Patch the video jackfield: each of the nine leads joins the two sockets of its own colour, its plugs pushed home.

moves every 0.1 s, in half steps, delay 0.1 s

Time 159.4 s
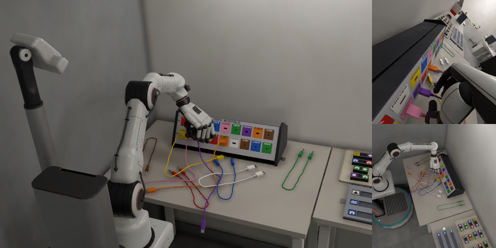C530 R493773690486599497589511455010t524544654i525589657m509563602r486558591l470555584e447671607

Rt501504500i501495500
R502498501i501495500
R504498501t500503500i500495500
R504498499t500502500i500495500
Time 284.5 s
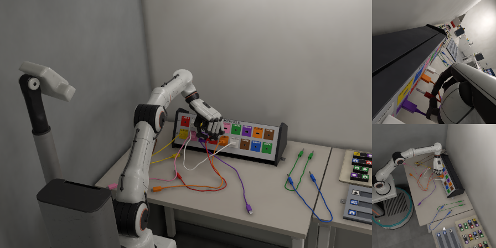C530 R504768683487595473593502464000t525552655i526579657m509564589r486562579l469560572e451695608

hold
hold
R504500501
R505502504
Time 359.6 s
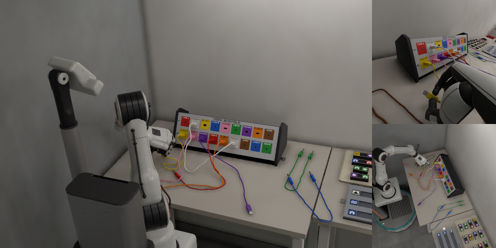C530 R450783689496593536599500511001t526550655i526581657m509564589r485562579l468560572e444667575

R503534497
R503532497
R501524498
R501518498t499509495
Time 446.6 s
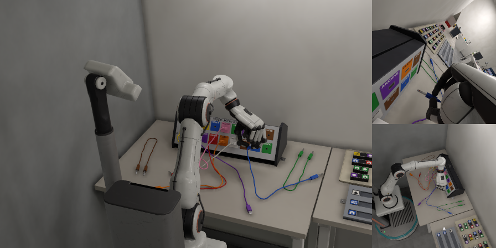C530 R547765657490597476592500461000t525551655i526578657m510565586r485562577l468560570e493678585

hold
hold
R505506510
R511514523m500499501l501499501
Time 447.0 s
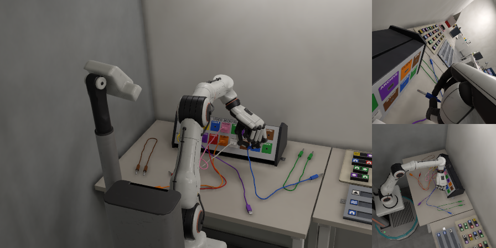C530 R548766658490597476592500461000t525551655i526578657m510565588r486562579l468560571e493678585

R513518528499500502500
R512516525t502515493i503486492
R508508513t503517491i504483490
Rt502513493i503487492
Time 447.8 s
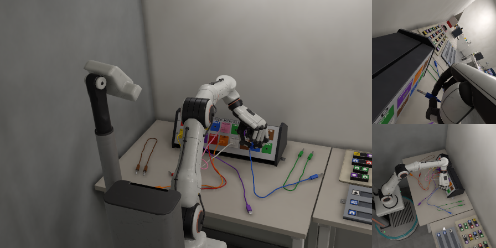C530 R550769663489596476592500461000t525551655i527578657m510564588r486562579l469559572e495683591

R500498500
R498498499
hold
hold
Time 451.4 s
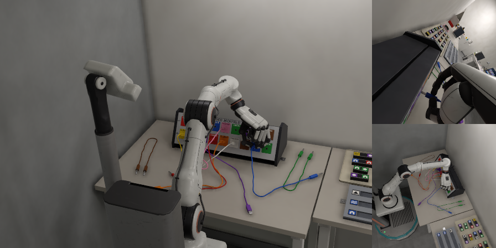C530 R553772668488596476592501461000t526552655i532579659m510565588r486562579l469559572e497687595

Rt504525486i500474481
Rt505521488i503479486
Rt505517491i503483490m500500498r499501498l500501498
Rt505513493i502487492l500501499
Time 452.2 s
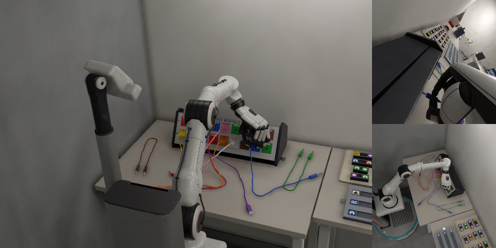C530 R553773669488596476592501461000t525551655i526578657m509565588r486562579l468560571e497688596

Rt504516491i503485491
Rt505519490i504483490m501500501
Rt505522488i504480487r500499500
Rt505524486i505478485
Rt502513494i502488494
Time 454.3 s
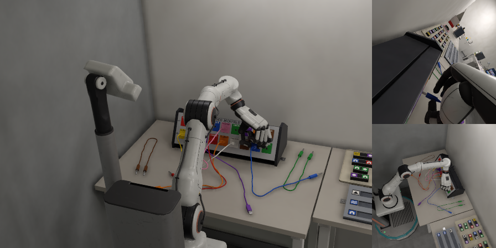C530 R553773668488596476592501461010t525544655i525589657m509562605r486558592l469556583e497688596

R489490477515502495500l501500501
R487490472522502493500r500499501
R490492473524504493500
R493494483518504496500
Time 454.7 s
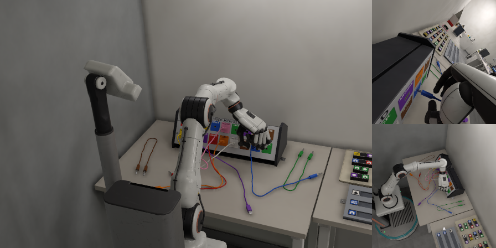C530 R551772664492599488592502460010t525544655i525589657m509562605r486557593l470556585e494680587

R496496492510502497500
hold
hold
hold
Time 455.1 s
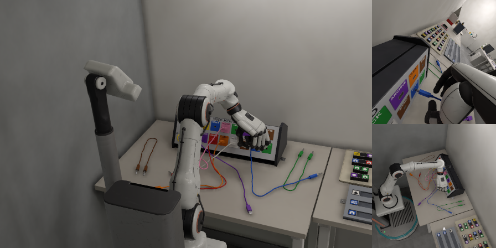C530 R550771664494600494591503459010t525544655i525589657m509562605r486557594l470556585e493676582

Rt500505500i501495500
R501500498
Ri501495500
Rt500503500i500495500
R501498498i500495500
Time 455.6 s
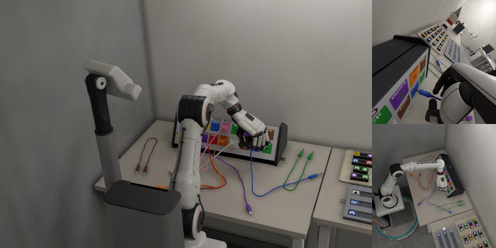C530 R550771664494600494591503459004t525549655i526585657m509562605r486557594l470556585e493676582

R501498498499500502500t499503500i500495500
Rt500504500i501495500
R500500500t500504500i501495500
Rt500504500i500495500
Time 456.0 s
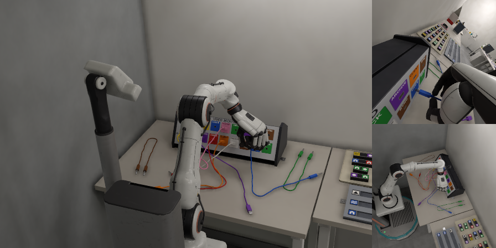C530 R550771664493600493591504459000t524552655i526579657m509562605r486557594l470556585e493676582

R502500501t500504497i500495497l500500499
R504502506t502515492i503485491m500500496r500501497l500500497
R505504510t504525485i505476484m500499495r500500496l501500496
R504504514t505527484i505474482r500500496l501501496
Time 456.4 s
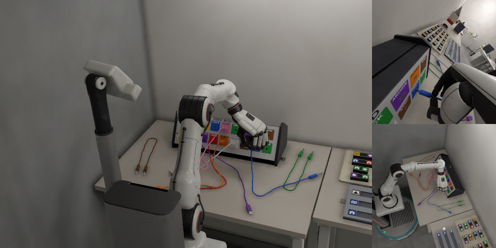C530 R551772664493600493591504459000t524555654i528577657m509562603r486558592l470556583e494677583

R503508520t505526485m500500495r500500496l501501496
R506512525i505474483m500500495r500500496l501501497
R505514527t506525486m500500496r500501496l500501497
R504512525m500500496r500501496l500501497
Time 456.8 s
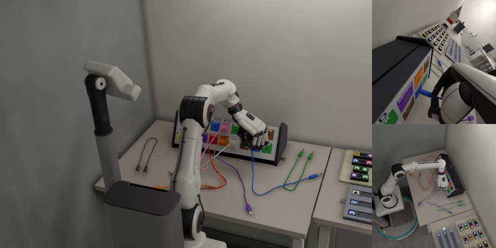C530 R551773667493600494591504458000t522557653i526576656m509562597r486557587l470557578e494679586

R504510525m500500496r499501496l500501497
Rm500500496r499501496l500501497
R505510521m500501496l500501497
R505506515r500502498
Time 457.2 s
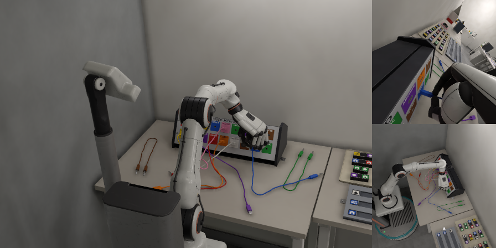C530 R551773668493600495590504457000t522557653i526577657m509562592r486558582l469558574e494680587

R506504508
R504502506m500502499r500502499
R503500503
hold
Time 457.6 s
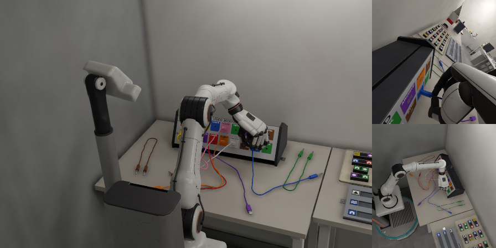C530 R552773667493600495591504458000t522557653i526577657m509563589r486560580l469559573e494679586

R502500505
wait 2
R501498503t506521488i505477485m500499501l500500501
R500496500t504508495i502491493m500497505r499500504l501498503
R499490497t502491501i499508498m500499509r500495508l501499506
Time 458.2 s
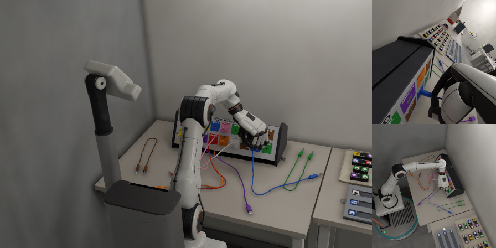C530 R552773667493600494591504458000t522557653i526576657m509564589r486561580l469559573e494679586

R498480493t502486503i498514500m500499509r500498507l501498507
R495456485t501485503i498515501r500499504
R491438478t500492500i499508501m500500503r500500503l500499502
R488436473t500498499m500500503r500500503l500500502
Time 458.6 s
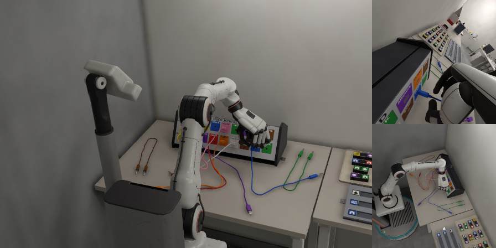C530 R551769666493600494591504459010t524544656i525590656m509562599r486558588l469557580e493677583

R488450473t500501499i500499500m499500506r500500503l500500502
R494472481r500500503l501500502
R498492493m500500503r500500503l501500502
hold
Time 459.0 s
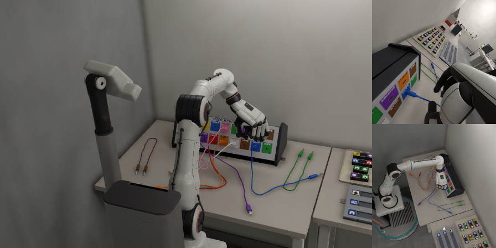C530 R549758661493600494591504459013t524542655i524592657m508562605r486557592l469556583e491673577

Rr500500501l500499501
Rl500499501 B501501500
B509500500
B521499500
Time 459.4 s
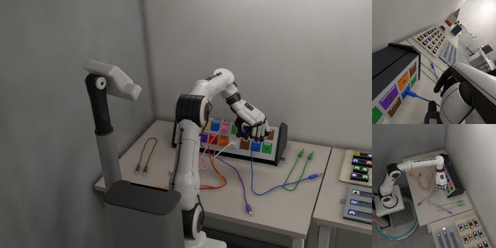C530 R549758661493600494591504459013t524542655i524591657m509561605r486557594l469556584e491673577

R502500501 B528499500
B523500500
hold
hold
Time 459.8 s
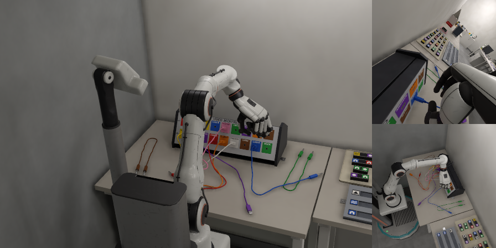C530 R553759671493599493591504459013t524542655i524591657m509561605r486557594l469555585e495673587

hold
hold
hold
hold
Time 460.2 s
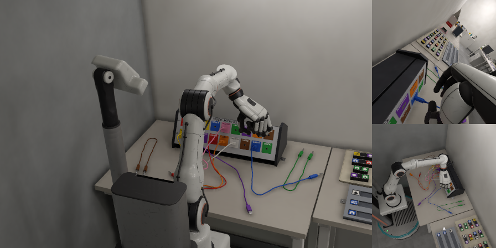C530 R553758670493600494591504459013t524542655i524591657m509561605r486557594l469555585e495673586

hold
R510500489503506499500
R524502479506514496500
R547506463509524493500
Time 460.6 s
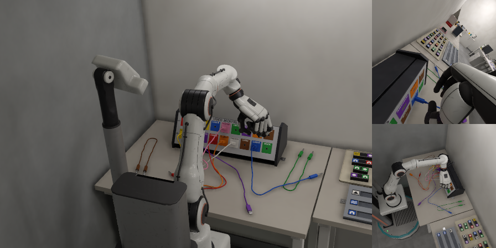C530 R554758669493600495590504456013t524542655i524591657m509561605r486557594l469555585e496673585

R565510449510534489500
R579520439511540487500
R587528433511542487500
R590538432509542486500
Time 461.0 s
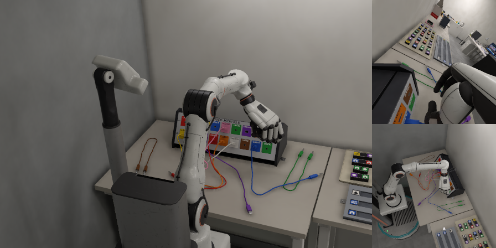C530 R567761660500600503578502437013t524542655i524591657m509561605r486557594l469555585e499672583

R589544434508540484500
R587552433508538484500
R581556437508534484500
R572554447507528486500
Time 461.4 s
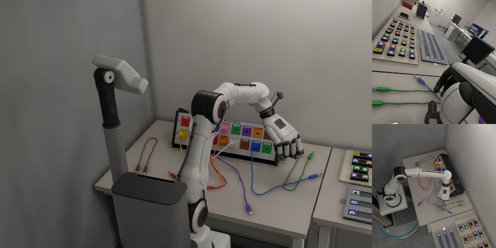C530 R590773645513599509552501415013t524542655i524591657m509561605r486557594l469555585e508675583

R561550454505524487500
R539536467504518489500
R522522480503510492500
R510510491501504496500
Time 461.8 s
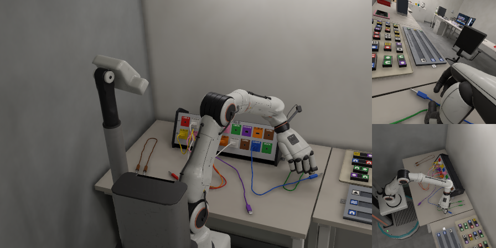C530 R602782637522597510539501408013t524542655i524591657m509561605r486557594l469555585e513677585

hold
hold
hold
hold
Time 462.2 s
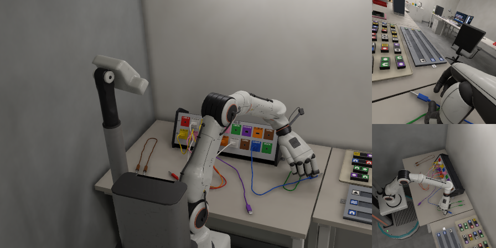C530 R604783636524596510537501407013t524542655i524591657m509561605r486557594l469555585e514678585

hold
R498496499
hold
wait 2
R515510501500498500500
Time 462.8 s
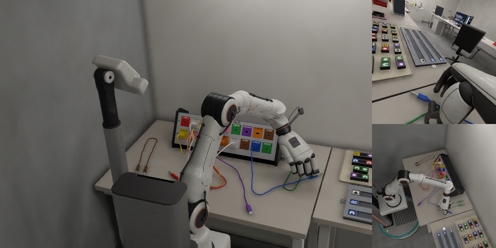C530 R604783636524596510537501407013t524542655i524591657m509561605r486557594l469555585e514678585

R527522503500496500500
R527540503500496500500
R516546502
R507536498
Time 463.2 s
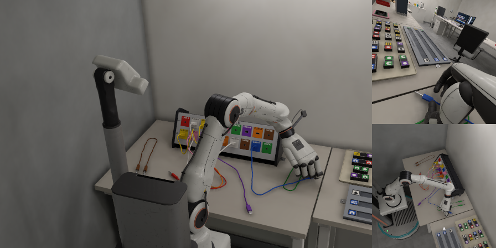C530 R608788637524597511539501408013t524542655i524591657m509561605r486557594l469555585e517681587

R501518498
R499506497500498500500
hold
R499504497500500500500
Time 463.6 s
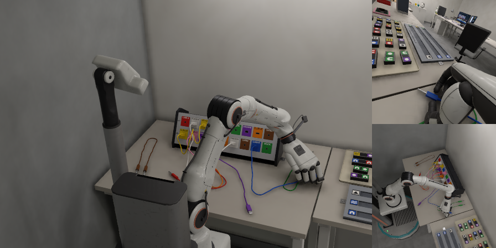C530 R609793637524597511540500408012t525543654i525591656m509561605r486557594l469555585e519682589

hold
Rt500502501i500498501
Rt500504501i501496501
Ri501496500
R498504499t499503500i500495500
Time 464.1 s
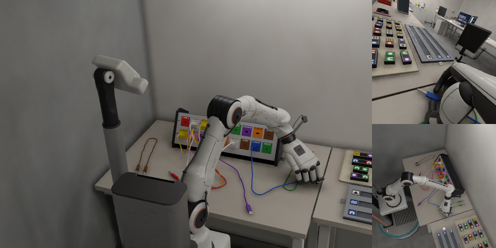C530 R609793637524596511540501408007t525546654i525588656m509562605r486557594l469555585e519682589

Ri500495500
Rt499502500
Rt500502501i501496501
Rt500503501i500496501
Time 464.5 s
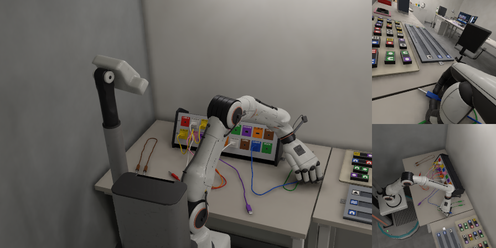C530 R609793637524596511540501408002t524549654i526583656m509562605r486557594l469555585e519683589

Rt500503501i500496501
Rt500501499i500499499
Rt501504497i501495496m500500496r500500496l501501497
Rt501508496i502492495m500499495l501501496
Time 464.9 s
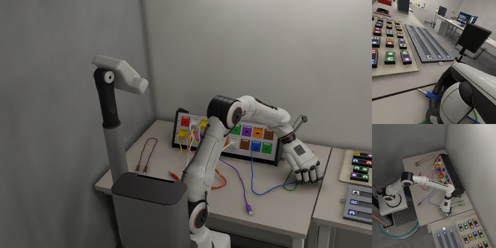C530 R609793637524596511540501408001t525549654i526581657m509562605r486557594l469555584e519682589

Rr500500496
Rt500509497i501491496m500500495r500500496l501501496
Rm500500495r500500496
Rt501509497m500500496r500501496l501501497
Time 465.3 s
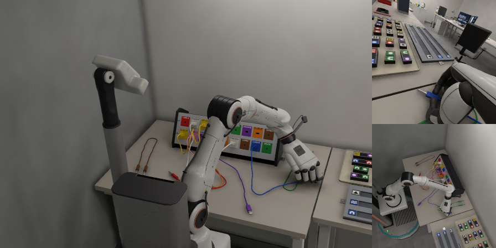C530 R609794637524597511540501408000t525551653i526580655m509561598r486557588l470557579e519683589

Rm500500496r500501496l500501497
R499500497t501511496i502489495m500500496r500501496l500501497
R499496497t503520491i504481489m500501497r499501497l500501497
R497488497t503525487i505477485m500501497r499501497l500501498
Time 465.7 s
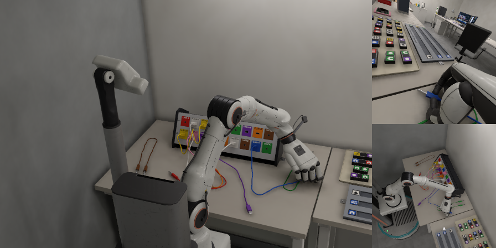C530 R609794637524597511540501408000t524551653i526580656m509561593r486558583l470558575e519683589

R492472497t504523488i505478486m500502498r499502498l500501498
R484458498500498500500t503519491i504481489m500501497r500501497l500501497
R464448500499494502500t502514494i503484492m500501496r500501497l500501497
R442442501497490503500t502512496i503487494m500501497r500502497
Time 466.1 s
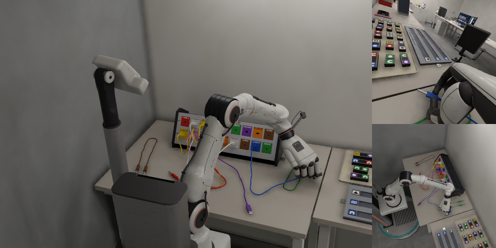C530 R607787637523597511541501409000t524552653i526580656m509563590r486560580l469560572e516680587

R420442504496486505500r499502499
R406448503495484507500t502515493i503484491m500501501l500499501
R401452503495482507500t503518491i502481489r500501501
R398452507495482509500t503520490i503479487m500500501
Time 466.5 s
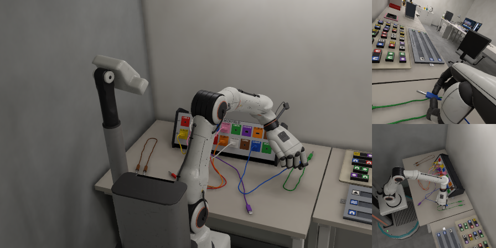C530 R589775637519598511551500414000t524552653i526580656m509564588r485561578l468560571e505672579

R398452519492482510500t504523488i504477485l501500501
R398454532489484513500t505525487i503475484
R401458546486484516500
R399458558483482517500
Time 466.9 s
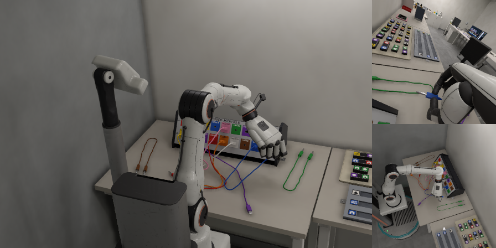C530 R566765642511599507561498421000t523552653i527579656m509564588r486562579l468560572e495667572

R401458565485482518500
R402458567488482517500
R400458569488480515500
R400462569488478515500
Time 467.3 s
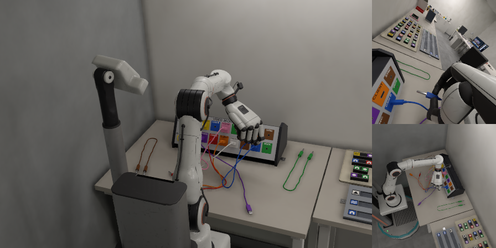C530 R544756655500600496572497431000t523552653i526579656m509564588r486562579l468560572e492669579

R400468569490476516500
R400474569491474514500
R397484570491474514500
R401496569488476515500
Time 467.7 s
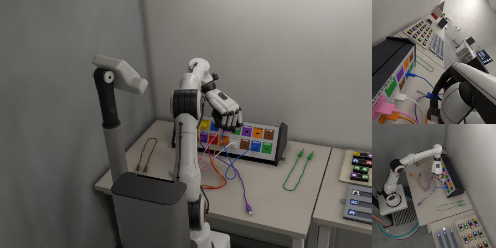C530 R521749670493599487584499445000t523552653i526579656m509564588r486562579l468560572e487673588

R419508563489478513500
R441516553492482510500
R464514536495488507500
R484510520
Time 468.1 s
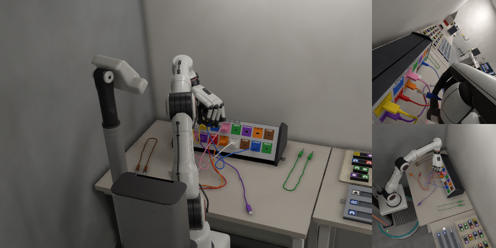C530 R505751682489597477591501458000t523552653i526579656m509564588r486562579l468560572e482682601

R497504509501498504500
Rt505521490i504479487l501500500
Rt505517492i504482489m500501498r499501498l500501498
Rt504513495i502486492m500501497r499501497
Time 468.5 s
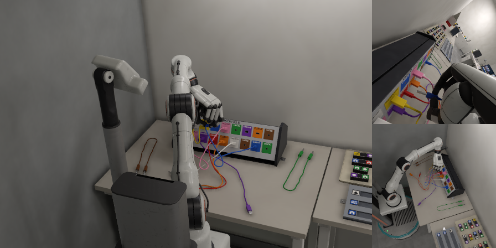C530 R504752684487596476591502459000t524552653i527579656m509564588r486562579l469560572e481685605

Rt503511496i502489494m500500499r500500499l500500499
Rt503511496l501499501
R501498496
R503498497m500500502r500500501
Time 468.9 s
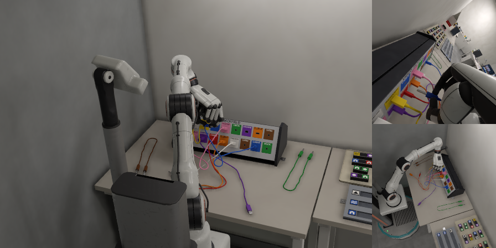C530 R504752684487596477591502459000t525551654i526580657m509564587r486562578l468560571e481685604

R503498497
hold
hold
R507508509499502497500
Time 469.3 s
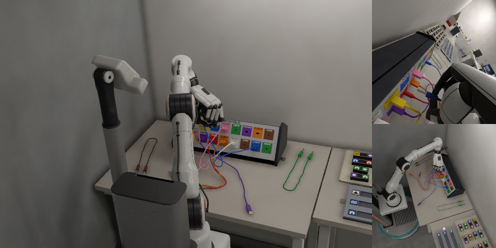C530 R504752684487596477591502459000t525551654i526580657m509565589r486562579l468560571e481684604

R512516521497502497500
R514520526495502496500t503513494i503487492l501500501
R514516522t502511495i502488493
R509510512t503513495i503487493
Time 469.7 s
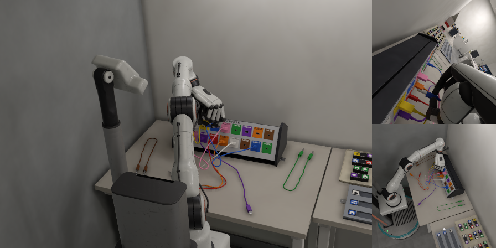C530 R506756688489596474591499458000t525551654i526580656m509565589r486562579l469560572e482690610

Rt502512495
Rt502511495i502488493
hold
R501498498
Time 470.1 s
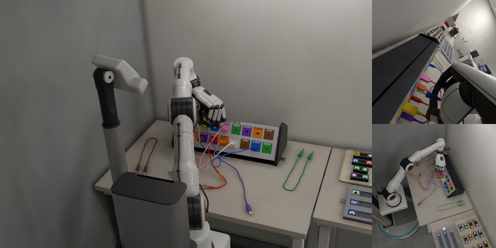C530 R507757690489596474591499458000t525551654i526579656m509565589r486562579l469560572e482692612

hold
hold
R503500503
R504502506500498500500
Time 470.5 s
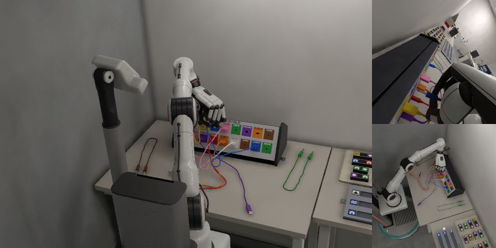C530 R507757690489596474591499458000t525551654i526579656m509565589r486562579l469560572e482692612

R506504508
R506504508
R506504506499500502500
R504502506
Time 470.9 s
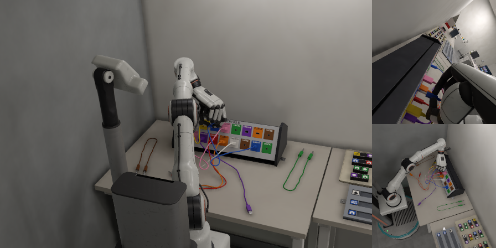C530 R508758692489596474591499459000t525551654i526580656m509565589r486562579l469560572e483695615

hold
hold
hold
R503498499
R503500503
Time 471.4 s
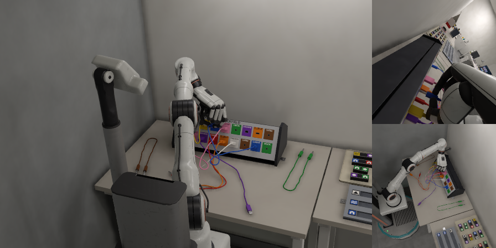C530 R508758693489596474591499459000t525551654i526580656m509565589r486562579l469560572e483696615

R504504506
R506506506
R506502506t502513494i503486493
R504504508t502516493i503484491
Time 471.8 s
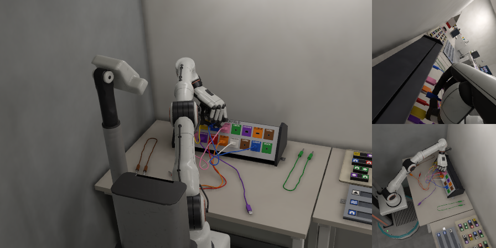C530 R509759694489596474591500459000t524551654i526580657m509565589r486562579l469560572e483698617

R504504506t503519491i504481489
Rt504521490i504479487
Rt505523488i505476485
Rt506525486i506474483
